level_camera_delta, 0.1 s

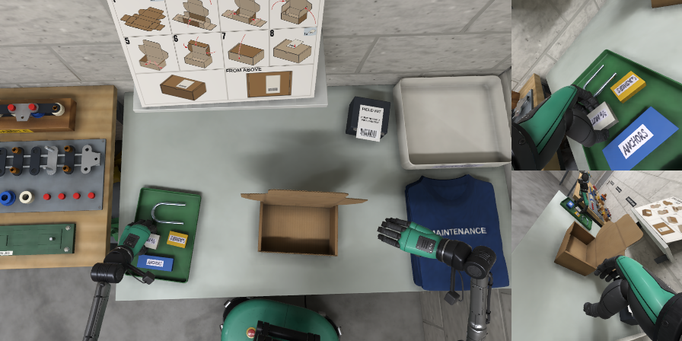R 384 1044 19, -16 97 20, -93 -21 30, 60, tips 15 9 124, 21 84 125, 4 85 125, -13 85 122, -28 87 109. L -340 1191 22, 0 100 -1, -32 -1 -95, 40, tips 16 -15 125, 21 -70 126, 4 -69 125, -13 -68 121, -28 -65 109. Base. Camera 1211, 0 98 20, 100 0 0

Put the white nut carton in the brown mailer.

R500500500500500500501t500500500i500500500m500500500r500500500 L504481501500500500485t500486498i500510498m500505499r500502500l500500500 B500500500
